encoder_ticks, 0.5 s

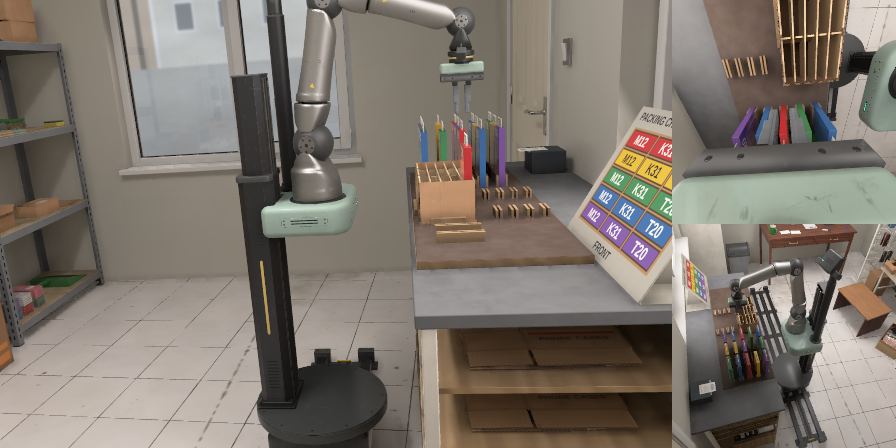R joints 12 4 11 105 -1 71 89, 456 -12 1117, 0 0 -100, -100 -1 0, 16. Torso joints 496. Base. Camera 317 -1680 1251, -13 96 -25, 99 12 -7
2189,2094,2178,3245,2036,2854,3057,16,496,0,0,2048

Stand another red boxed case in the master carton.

2084,2130,2244,3231,2023,2835,3231,16,496,0,0,2048
